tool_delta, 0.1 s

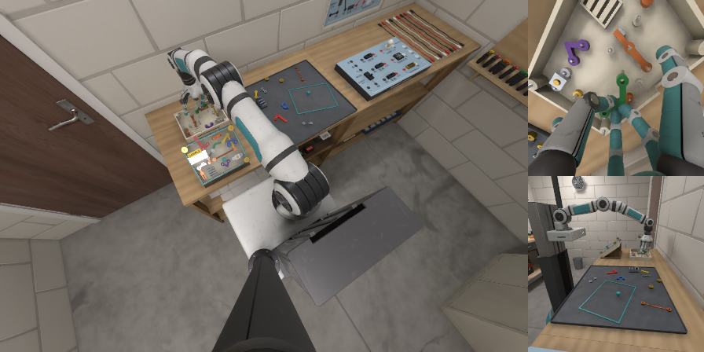R -340 759 707, 4 100 -2, -30 3 95, 6, tips 0 -11 146, 89 -29 145, 7 8 146, -7 9 146, -95 -31 143. Base. Camera 824, 0 93 36, 100 0 0

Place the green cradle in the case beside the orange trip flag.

R501502505499500500494t500516490i500500500m495485491r505487492l496499496 B500500500
